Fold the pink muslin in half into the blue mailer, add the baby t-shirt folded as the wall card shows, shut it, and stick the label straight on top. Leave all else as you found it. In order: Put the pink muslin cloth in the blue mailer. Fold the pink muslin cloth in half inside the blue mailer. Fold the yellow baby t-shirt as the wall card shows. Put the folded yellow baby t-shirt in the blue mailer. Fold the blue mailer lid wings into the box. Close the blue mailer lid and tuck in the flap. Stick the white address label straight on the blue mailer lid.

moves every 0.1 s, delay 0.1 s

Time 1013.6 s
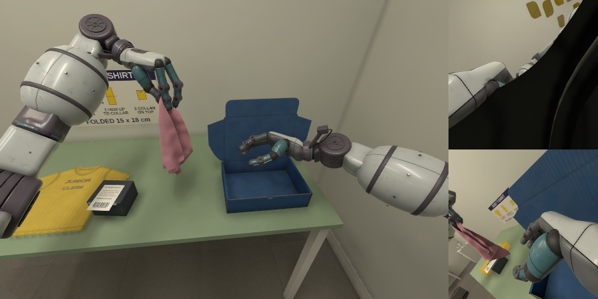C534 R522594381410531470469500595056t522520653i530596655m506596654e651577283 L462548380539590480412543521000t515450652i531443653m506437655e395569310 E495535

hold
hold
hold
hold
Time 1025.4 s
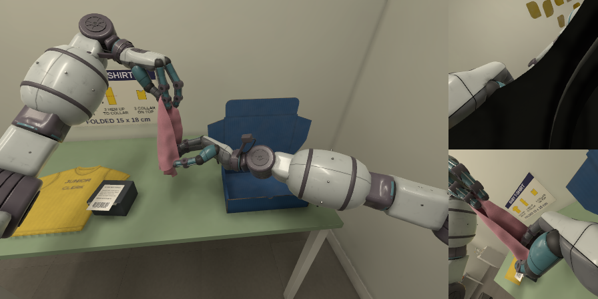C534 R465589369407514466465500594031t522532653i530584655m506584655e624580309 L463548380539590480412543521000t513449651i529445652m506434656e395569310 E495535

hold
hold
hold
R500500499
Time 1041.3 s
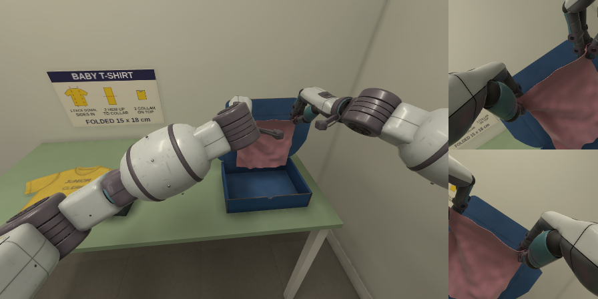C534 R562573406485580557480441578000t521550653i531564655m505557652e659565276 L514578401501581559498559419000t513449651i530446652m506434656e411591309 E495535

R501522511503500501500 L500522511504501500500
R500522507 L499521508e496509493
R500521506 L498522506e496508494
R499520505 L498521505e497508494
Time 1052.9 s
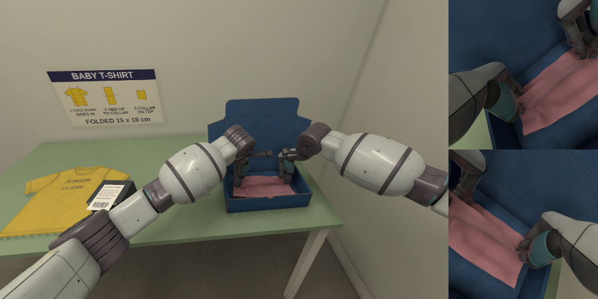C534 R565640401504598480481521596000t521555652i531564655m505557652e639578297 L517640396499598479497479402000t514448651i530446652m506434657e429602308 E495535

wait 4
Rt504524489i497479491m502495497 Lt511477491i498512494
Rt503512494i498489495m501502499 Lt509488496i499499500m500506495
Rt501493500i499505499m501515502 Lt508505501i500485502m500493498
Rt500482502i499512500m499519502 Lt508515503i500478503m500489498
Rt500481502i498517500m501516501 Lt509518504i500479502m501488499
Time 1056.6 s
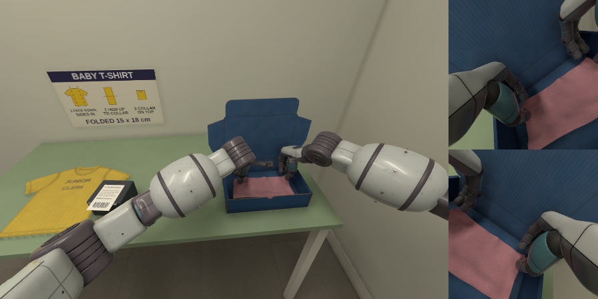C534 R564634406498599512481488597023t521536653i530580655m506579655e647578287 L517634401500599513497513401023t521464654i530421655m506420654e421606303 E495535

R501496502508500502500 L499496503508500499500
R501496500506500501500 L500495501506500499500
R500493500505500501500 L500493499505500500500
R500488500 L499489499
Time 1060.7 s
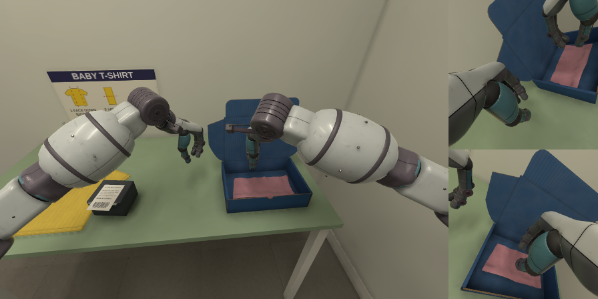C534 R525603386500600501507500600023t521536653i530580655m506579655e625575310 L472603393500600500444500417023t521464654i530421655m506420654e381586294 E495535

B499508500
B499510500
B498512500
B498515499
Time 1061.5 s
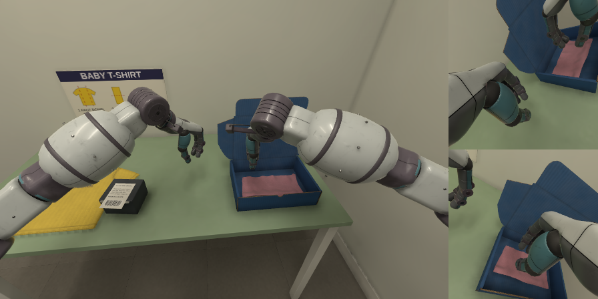C534 R525603386500600501507500600023t521536653i530580655m506579655e627575310 L472603393500600500444500417023t521464654i530421655m506420654e382586294 E495535

B496525499
B496526500
B496528499
B496530500
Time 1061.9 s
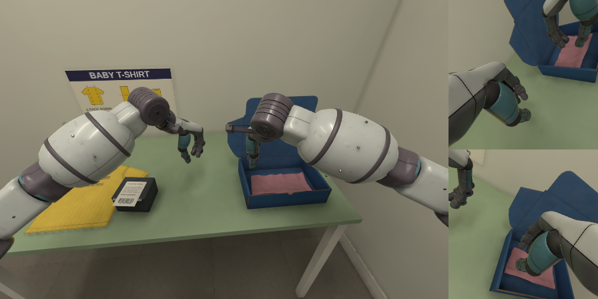C534 R525603386500600501507499600023t521536653i530580655m506579655e627575310 L472603393500600500444500417023t521464654i530421655m506420654e383586295 E495535

B496532499
L499500500 B496533499
B496535499
B495536500
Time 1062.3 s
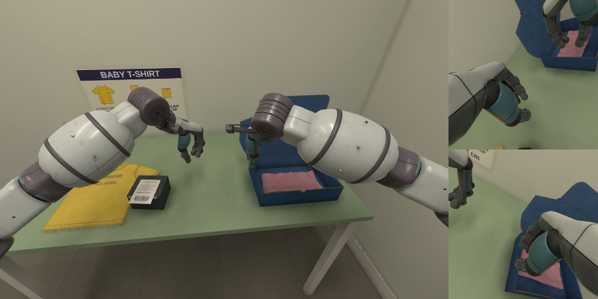C534 R525603386500600501507500600023t521536653i530580655m506579655e626575310 L471603393500600500444500417023t521464654i530421655m506420654e381586294 E495535

B495537500
B495538499
B495539499
B495540499
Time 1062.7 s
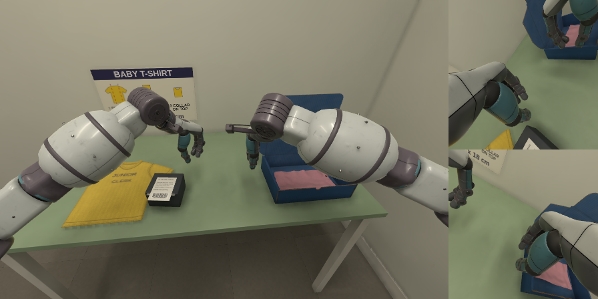C534 R525603386500600501507499600023t521536653i530580655m506579655e626575310 L471603393500600500444500417023t521464654i530421655m506420654e381586294 E495535

B495541500
B495541499
B494541499
B494542499
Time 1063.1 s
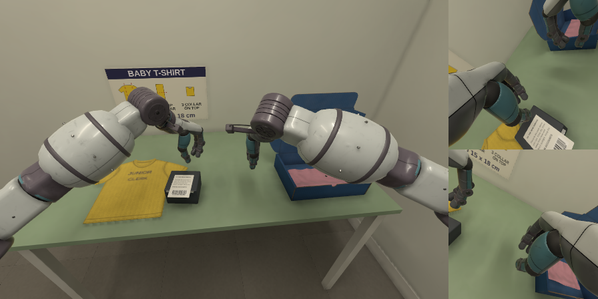C534 R525603386500600500507500600023t521536653i530580655m506579655e626575310 L472603393500600500444500417023t521464654i530421655m506420654e382586294 E495535

B494542500
B495543499
B495542499
B495542499
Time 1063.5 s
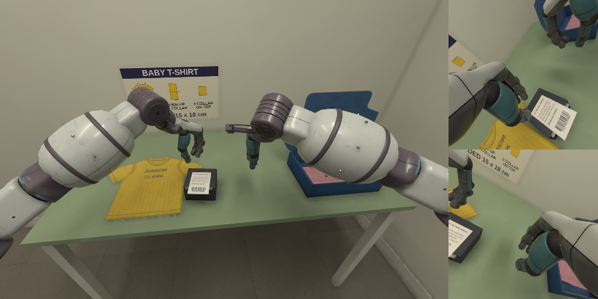C534 R525603386500600501507499600023t521536653i530580655m506579655e626575310 L472603393500600500444500417023t521464654i530421655m506420654e382586294 E495535

B494542500
B494542499
B495541499
B495540499
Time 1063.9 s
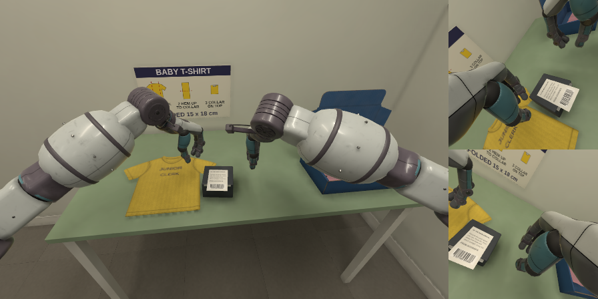C534 R525603386500600501507499600023t521536653i530580655m506579655e626575310 L472603393500600500444500417023t521464654i530421655m506420654e382586294 E495535

B495539500
B495538499
B495537499
B495536499
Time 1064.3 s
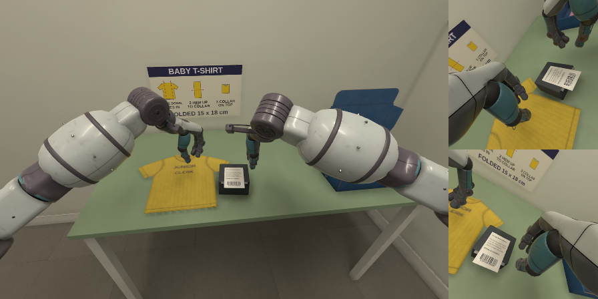C534 R525603386500600500507500600023t521536653i530580655m506579655e628575310 L472603393500600500444500417023t521464654i530421655m506420654e383586294 E495535

B495535500
B496534500
B496532500
B496530499
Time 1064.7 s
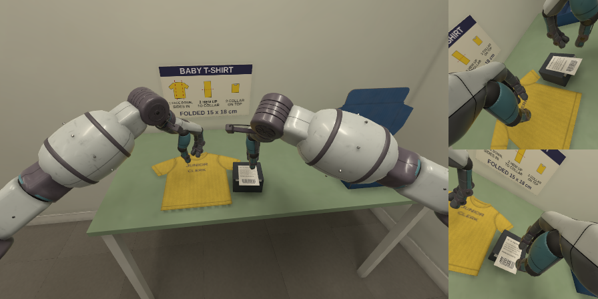C534 R525603386500600501507499600023t521536653i530580655m506579655e626575310 L472603393500600500444500417023t521464654i530421655m506420654e382586294 E495535

B496528499
B496527499
B497525500
B497524500
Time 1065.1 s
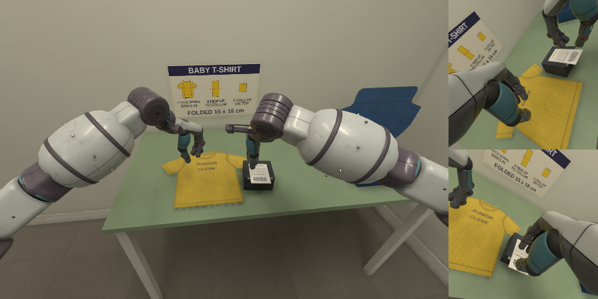C534 R525603386500600501507499600023t521536653i530580655m506579655e626575310 L472603393500600500444500417023t521464654i530421655m506420654e381586294 E495535

B497522500
B497519499
B498517499
B498515500
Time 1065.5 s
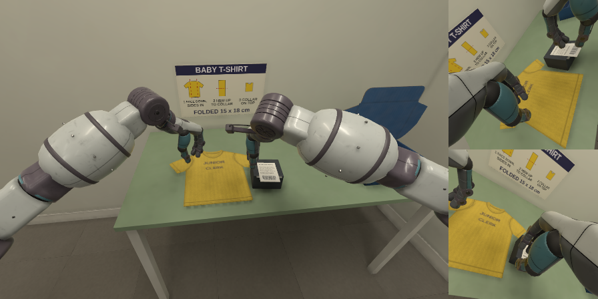C534 R525603386500600501507499600023t521536653i530580655m506579655e627575310 L472603393500600500444500417023t521464654i530421655m506420654e383586294 E495535

B499513500
B499510500
B499508500
B499506500
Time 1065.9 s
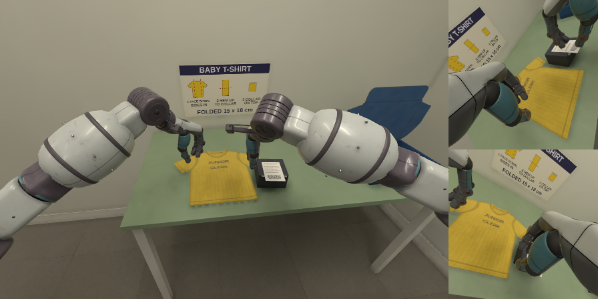C534 R525603386500600500507500600023t521536653i530580655m506579655e626575310 L472603393500600500444500417023t521464654i530421655m506420654e382586294 E495535

hold
B500501500
hold
hold
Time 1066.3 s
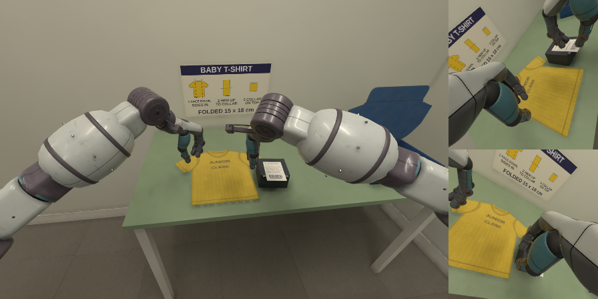C534 R525603386500600501507499600023t521536653i530580655m506579655e626575310 L472603393500600500444500417023t521464654i530421655m506420654e381586294 E495535

hold
hold
R496501500 L500501505
R492503501 L501503512500501500500
R487506503500501500500 L502506520500503500500
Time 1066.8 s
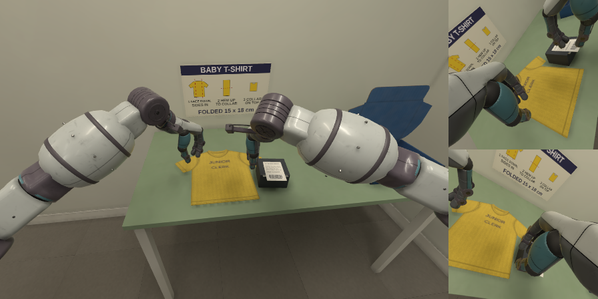C534 R524603386500600501507499600023t521536653i530580655m506579655e624575311 L472603394500600500444500417023t521464654i530421655m506420654e383586295 E495535

R485508504 L502509525500503500500
R482511503 L502511528500503500500
R481512503500501500500 L502512529500504500500
R481514503 L503513529501504500500
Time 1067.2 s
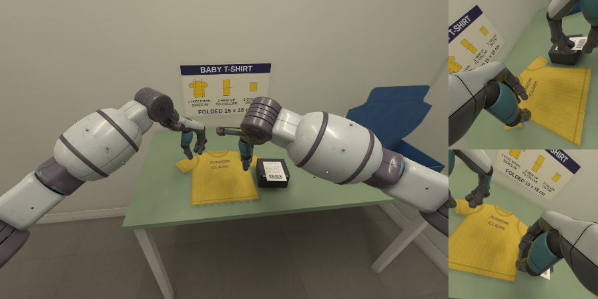C534 R518607387500600500508500600023t521536653i530580655m506579655e618578314 L472607405500600500440500420023t521464654i530421655m506420654e390585300 E495535

R482515503500501500500 L502515529501503500500
R484517503500501500500e486506506 L502517527501504500500
R485517502500501500500 L502517526501504500500
R486518502500501500500 L502518524501504500500
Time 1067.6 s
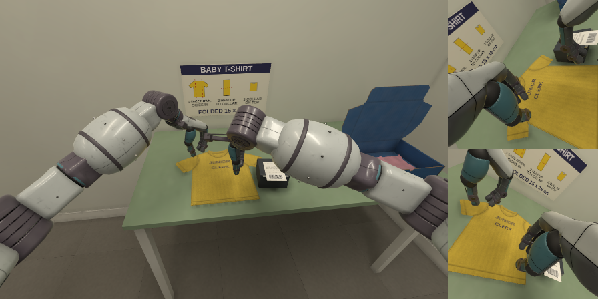C534 R510613388500600500509500600023t521536653i530580655m506579655e612581316 L473613416500600500436500423023t521464654i530421655m506420654e398585305 E495535

R487519501500501500500 L502518522501503501500
R489520500500501500500 L501519521501503501500
R490520500 L501520521500504500500
R492521500500501500500 L501521519500504500500
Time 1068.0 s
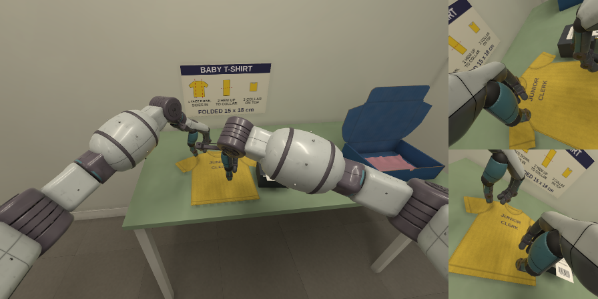C534 R506620389500600500511500599023t521536653i530580655m506579655e608585317 L474620425500600500433500426023t521464654i530421655m506420654e404585308 E495535

R492521500e494508499 L501522518501503500500
R494523500501501500500e495508499 L501523516501503500500
R495525499e496509498 L501525515501503500500
R496526499500501500500 L501525513
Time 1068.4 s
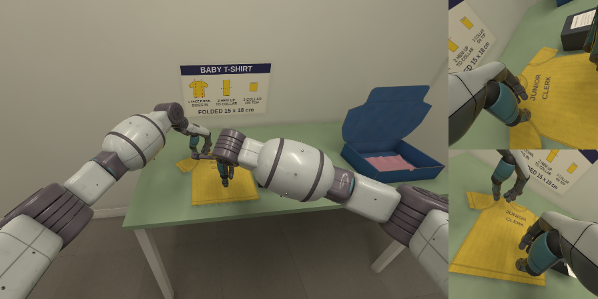C534 R502629389500600500512500599023t521536653i530580655m506579655e605588317 L474629433500600500429500430023t521464654i530421655m506420654e413585312 E495535

R497523499 L501523511500502500500
R498519499500501500500 L500519508500502500500
R499514500 L500514505
R499507500
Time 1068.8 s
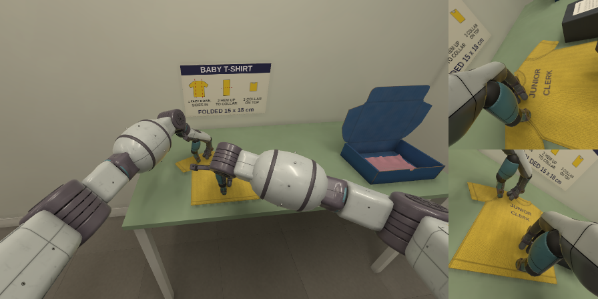C534 R501639388501600500513500599023t521536653i530580655m506579655e603593315 L474640438501600499426500433023t521464654i530421655m506420654e422585315 E495535

L500502500
hold
R500500500
hold
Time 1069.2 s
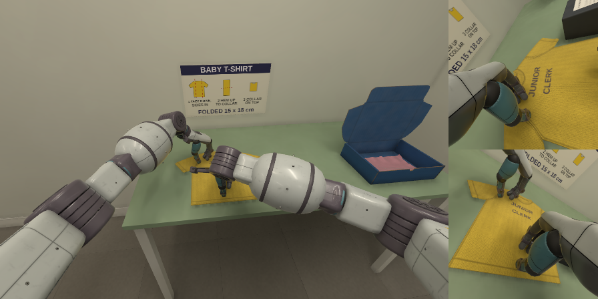C534 R501641388500600500513500599023t521536653i530580655m506579655e603594315 L474641438500600500426500433023t521464654i530421655m506420654e422586315 E495535

R500501500 L500501500
R500501500 L500501500
R500501500 L500502500
R500501500 L500502500
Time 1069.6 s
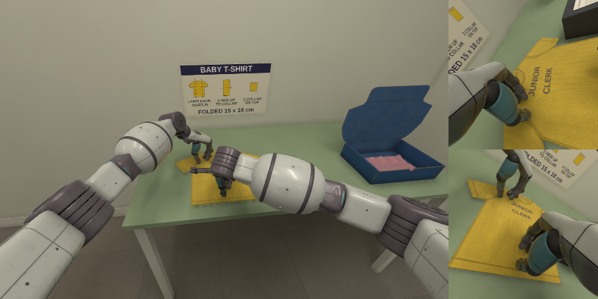C534 R501641388500600500513500599023t521536653i530580655m506579655e603594315 L474641438500600500426500432023t521464654i530421655m506420654e422586315 E495535

R500502500 L500502500
R500502500 L500502500
R500502500
L500502500
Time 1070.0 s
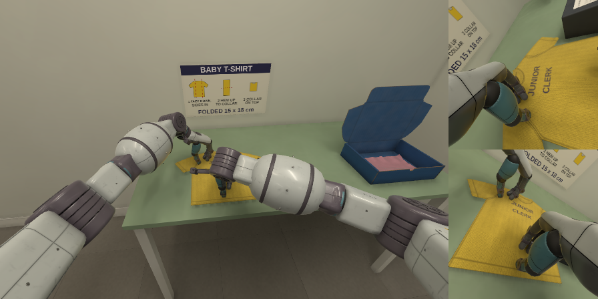C534 R501642388500600500513500599023t521536653i530580655m506579655e603594315 L474642438500600500426500432023t521464654i530421655m506420654e422586315 E495535

R500502500
L500502500
R500502500 L500502500
hold
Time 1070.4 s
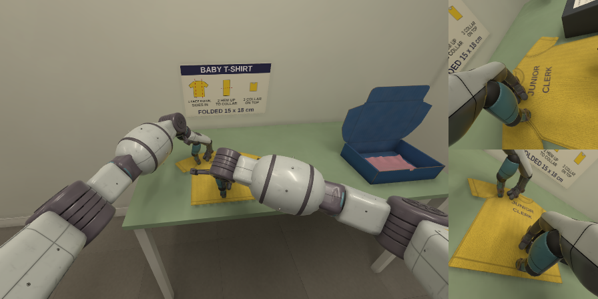C534 R501642389500600500513500599023t521536653i530580655m506579655e603595314 L474642438500600500426500432023t521464654i530421655m506420654e423586315 E495535

L500502500t500499499
R500501500 Lm500501500
hold
Li500499500
hold
R500501500500499500500 L497502499500499501500
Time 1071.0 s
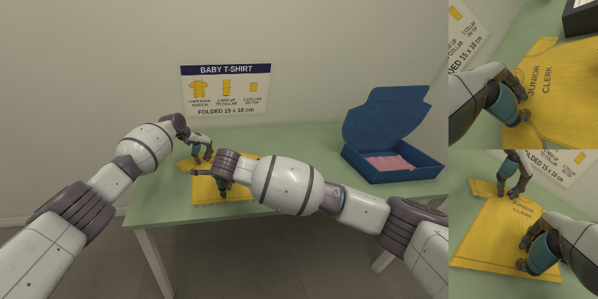C534 R501643388500600500513500599023t521536653i530580655m506579655e603595314 L474642438500600500426500432022t521463653i530421654m506421654e423586315 E495535

R499501501500498500500 L494502498500498501500
R498502501500496500500 L491502496500496500500t500501500
R497502500500494501500 L488502495500495500500
R497502500500494501500 L486502493500494500500
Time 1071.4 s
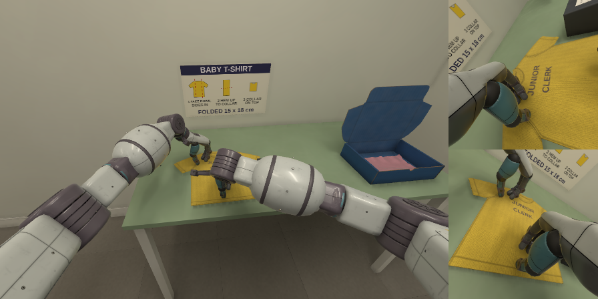C534 R500643389500600500508500600023t521536653i530580655m506579655e604595314 L471642437500600500430500429023t521463653i530420655m506421654e418588313 E495535

R498502500500493500500 L485502493500493500500
R497502500500493500500 L486502492500493500500
R498502500499493500500 L485502492499493501500
R498502500499493500500 L486502492499493501500t500500501
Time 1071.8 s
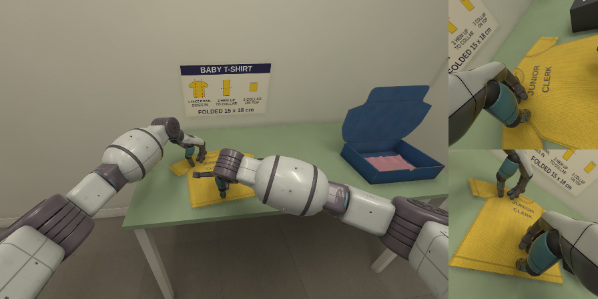C534 R499643389500600500498500600023t521536653i530580655m506579655e606594314 L466642433500600500437500422023t521464653i530420655m506421654e410591308 E495535

R498502500500493500500 L486503491500493500500
R498502500500493501500t501500500m499501500 L487502491500493500500
R498502500500492501500i500500499 L486502490500493500500
R498502500499492500500 L487502490500493500500i500501500
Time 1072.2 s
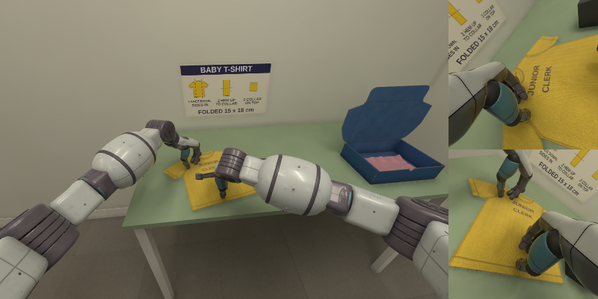C534 R499643389500600500489500599023t521537653i530579655m506579654e607593314 L461642430500600501444500417022t521463654i530420655m506421654e405593305 E495535

R498502499500493500500m500501500 L488502490500493500500
R498502499500494500500t501500499 L489502491499493500500t500501500
R499502499500494500500 L491502491499494500500
R500501500500495500500i500500501 L492502493500495501500
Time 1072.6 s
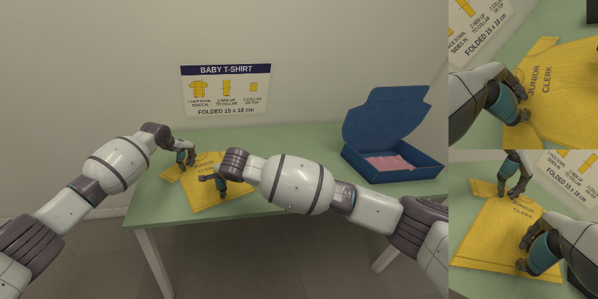C534 R498643388500600500479500598022t522537653i530579654m505580654e609592313 L456642426500600500454500411022t521463653i530421655m506421654e397596300 E495535

R500501500500497501500t500502500i500501500m501500500 L494502494500497501500
Rt500508498i500497499m501498499
R500502500499499500500t501514497i500493498m500495499
Rt501513497i500492498
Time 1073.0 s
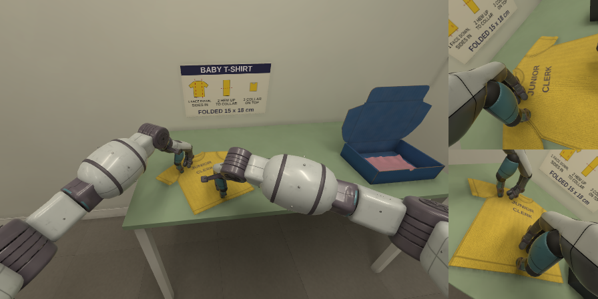C534 R498643388500600500476500597013t522544651i530577653m506578653e610592313 L455642424499600501456500410022t521463653i530421655m506421654e396597298 E495535

Ri500495499 Lt500501499
Rt500501500i500499500
Rt499496502i500502501 Li500499500
Rt499495502
Rt499495502i500503501m500500501 Li500501500
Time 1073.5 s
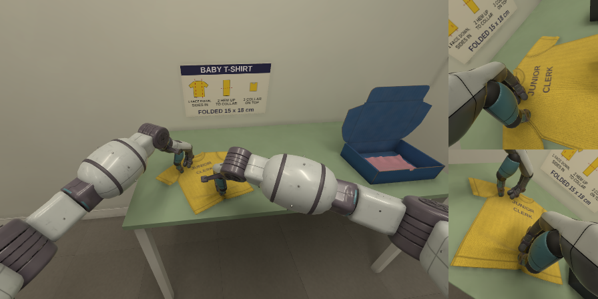C534 R498643388500600500475500597005t522549651i530573653m506575653e610592313 L455642424499600501456500410023t521464652i530421654m506421654e396597298 E495535

Rt499496501 Lt501495499i500504499m500502499
Rt499496501i500502501 Lt501490498i500507498m500504499
Lt501488498i500508498
Rt500497501 Lt500493499i500505499
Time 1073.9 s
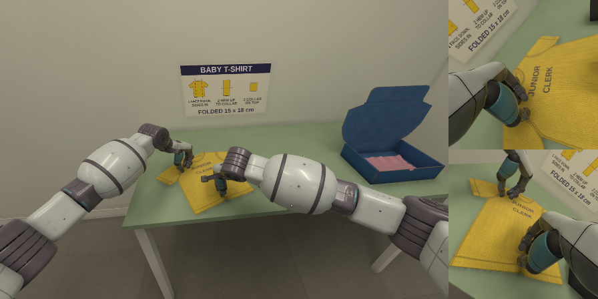C534 R498643388500600500475500597011t521544652i530575654m506575654e610592313 L454643424499600500456500410010t522456651i530427653m506424653e396597298 E495535

R500501500i500502501 Lt500498500i500502500m500501500
Lt500502501i500499501m500501500
Lt500504501
L499501500500499500500t499504501i500498501m500500501
R500501500500499500500 L498501498500498500500t499504501m500500501
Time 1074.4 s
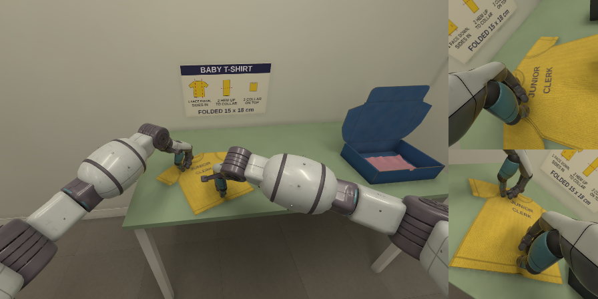C534 R498643388500600500475500597013t521542653i530576654m506575654e610592313 L454643424499600500456500410008t522455651i530428653m506426653e396597298 E495535

R499501500500497500500 L496501496500497499500
R499501500500495500500 L494502493500496500500t500503501
R499501499500494500500 L492502490499494500500
R499501499500494500500 L492502488499493500500
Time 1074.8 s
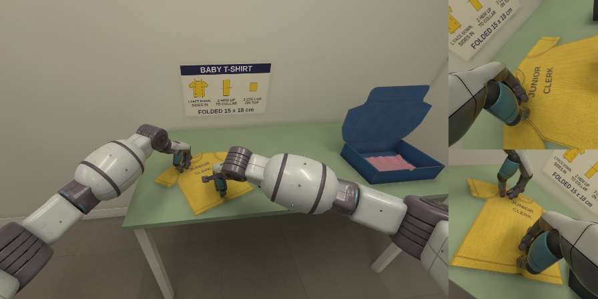C534 R497643388500600500472500596013t522542653i530576654m506575654e610592312 L453642422500600501460500409012t522458652i530427654m506426654e394598296 E495535

R499501499500493500500 L491502487500492500500
R500501499500492500500 L491502486500492500500
R500502499500492500500 L492502485499492500500i500499500
R500502499500492500500 L492502485499492500500
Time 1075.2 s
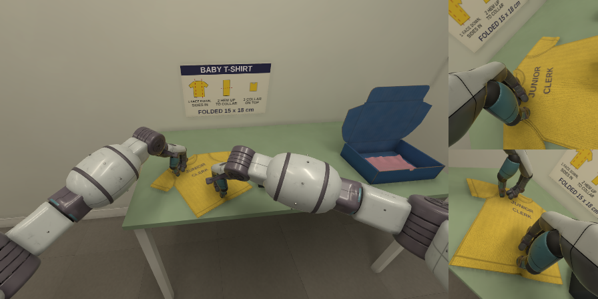C534 R497643387500600500461500592013t522542653i530577655m506575654e612590312 L449642416500600500471500404013t522459653i530427654m506426654e388600290 E495535

R501501499500492500500 L493502485500492500500
R501501498500492500500 L493502484500492500500
R501502498500492500500 L494502484500492500500i500500501
R501502499499492500500 L495502484499492500500
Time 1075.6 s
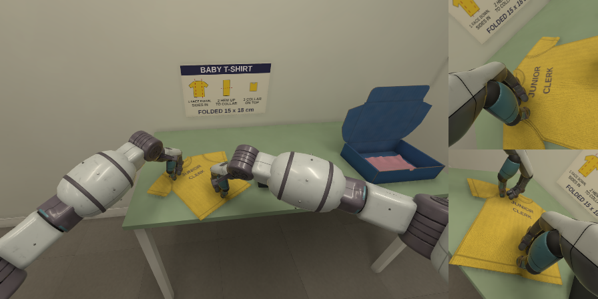C534 R498643387500600501450500587014t522542653i530577655m506575654e614589311 L446642410500600500483500402013t522459653i530426654m506426654e383603285 E495535

R501502499499493500500 L496502483499492500500
R501501499500493500500 L496502483499492500500
R502501498500492500500 L497502483500492500500
R503502499499492500500 L497502483500492500500
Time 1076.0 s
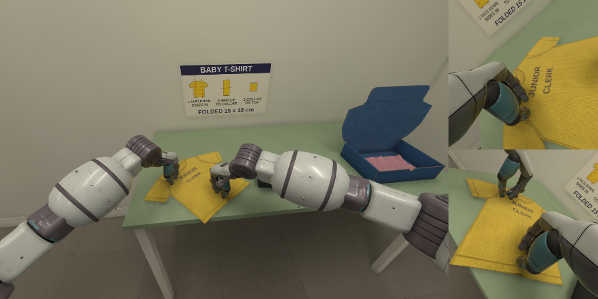C534 R498643386500600501441500581014t522542653i530577655m506575654e616588311 L445642403501600500494500400013t522459653i530426655m506426654e380605280 E495535

R503501499499492500500 L498502483499492501500
R503501499500492500500 L498502482499492501500
R503502498500492500500 L500502482499492500500
R503501498499492500500 L501501482499492500500
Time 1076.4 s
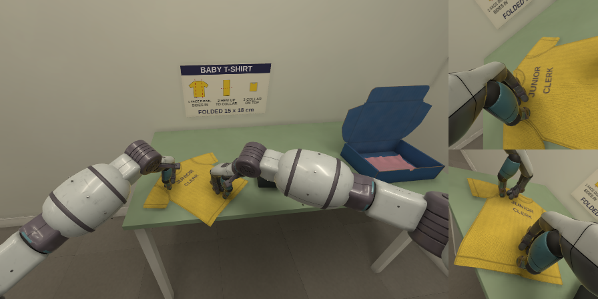C534 R499643385500600501432500573014t522542653i530577655m506575654e618586311 L444642396500600500506500400013t522459653i530426655m506426654e378608276 E495535

R503501498499492500500 L502501482499492500500
R503502498500492500500 L502502483499492501500
R504501498500492500500 L503502483500492501500
R504501498500492500500 L504501482500492500500
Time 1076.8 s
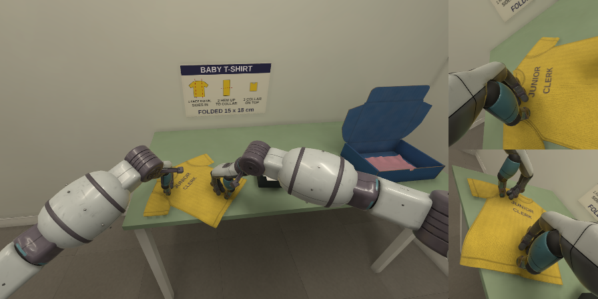C534 R500643384500600501423500564014t522542653i530577655m506575654e619585310 L444642389500600500517500402014t522460653i530426655m506426654e378610272 E495535

R505502498499492500500 L504501482499492500500
R504502498499492500500 L503502482499492500500
R505501498499492500500 L504501482499492501500
R505501498500492500500 L505501482499492501500
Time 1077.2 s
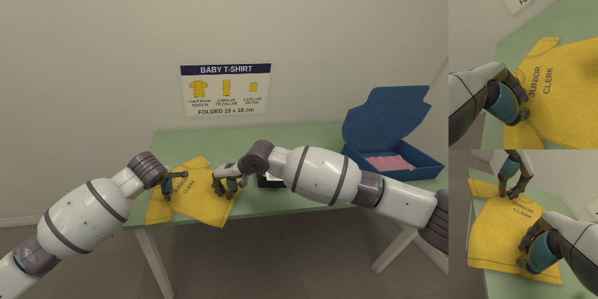C534 R502643384500600500417500556014t522542653i530577655m506575654e621584310 L446642382501600500527500404014t522460653i530426655m506426654e378613270 E495535

R505502498500492500500 L507502483499492500500
R505501499500493500500 L507501484500493500500
R505501499499494500500 L507501486500494500500
R504502499499495500500 L506501489499495501500
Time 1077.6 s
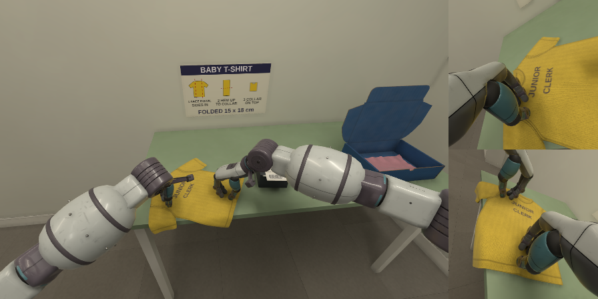C534 R504643383500600501411499546014t522542653i530577655m506575654e622583309 L448642374501600501539500408014t522460653i530426655m506426654e380616268 E495535

R503502499 L504501493499496501500
R502501500500499499500 L502501496
R501501500500499499500
hold
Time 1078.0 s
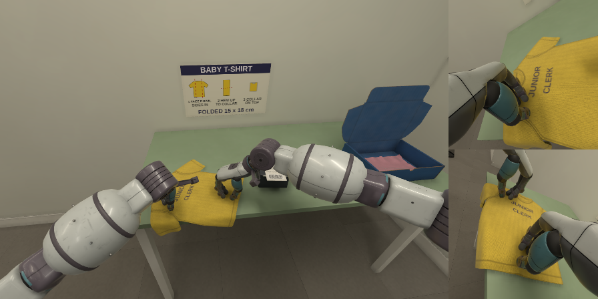C534 R505643382500600500409500542014t522542653i530577655m506575654e622583309 L450642371500600500543500410014t522460653i530426655m506426654e381617268 E495535

hold
hold
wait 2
Re501490503
Re503481506
